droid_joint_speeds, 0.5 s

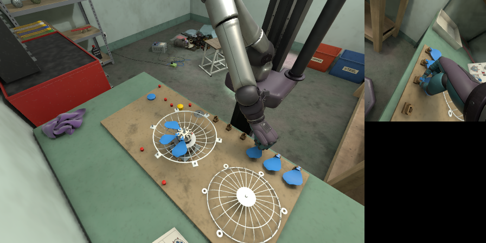R joints 30 44 59 131 -8 9 -65, 326 220 48, 0 1 -100, 5 100 1, 3, tips 15 33 124, 16 55 125, 7 45 63, -10 43 56, -22 42 51. Torso joints 667. Base. Camera 795 263 626, -45 -48 -76, -70 71 -3

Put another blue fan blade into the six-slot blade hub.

[-0.30, -0.21, -0.19, -0.07, 0.04, 0.10, 0.16, 1.00, 0.000, 0.000, 0.000, 0.000, 0.000, 0.000, 0.000, 0.000, 0.000, 0.000, 0.000, 0.000, 0.000, 0.000, 0.000, 0.000, 0.000, 0.000, 0.000]
